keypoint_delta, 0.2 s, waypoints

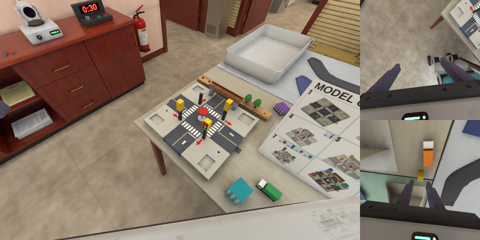R 801 471 192, 26 93 -27, 72 0 70, 40. L -366 182 152, 0 100 0, 99 0 13, 128. Base. Camera 1345, 0 80 60, 100 0 0

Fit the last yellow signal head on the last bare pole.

R499508500500500500500500500 L500500500 B500500500
